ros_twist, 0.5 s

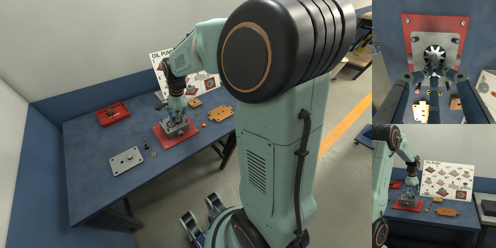R 441 -41 79, 1 2 -100, 88 -47 0, 6, tips 0 -11 147, 11 6 147, -9 5 146. Camera 47 168 554, 55 -36 -76, -55 -84 0

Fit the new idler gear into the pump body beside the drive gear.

twist: {linear: {x: 0.000, y: -0.001, z: -0.005}, angular: {x: 0.00, y: 0.00, z: 0.00}}
gripper: {position: 0.000}
thumb: {thumb_x: -0.001, thumb_y: -0.017, thumb_z: 0.005}
index: {index_x: 0.015, index_y: 0.014, index_z: 0.010}
middle: {middle_x: -0.017, middle_y: 0.008, middle_z: 0.008}
